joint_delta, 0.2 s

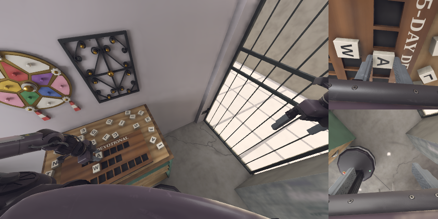R joints -5 132 3 110 -69 37 121, 402 -418 380, 0 0 -100, 0 -100 0, 110. L joints 34 100 -83 112 -33 0 44, 276 434 53, 12 -17 -98, 81 58 0, 39. Torso joints 799. Base. Camera 130 12 726, 64 10 -76, 16 -99 0

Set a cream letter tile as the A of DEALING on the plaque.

L500499500499499501500513 B500500500
